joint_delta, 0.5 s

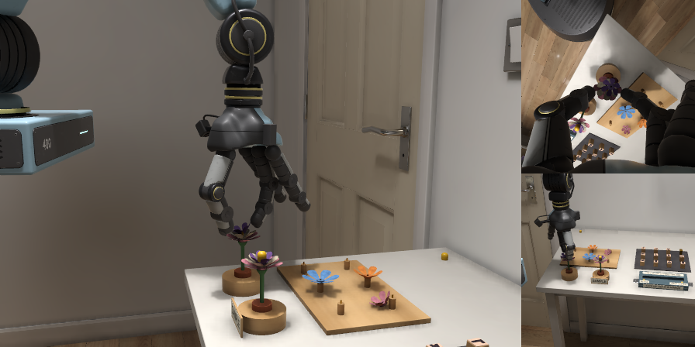R joints 21 25 12 137 -17 20 -37, 482 -81 121, -2 -1 -100, 73 68 -2, 44, tips 0 -35 176, 30 125 157, 0 33 178, -30 119 162. Torso joints 543. Camera 468 -882 329, 5 98 -17, 100 -6 0

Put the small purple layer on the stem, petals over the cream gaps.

R485490502511433494441501t500500500i500500500m500500500r500507494
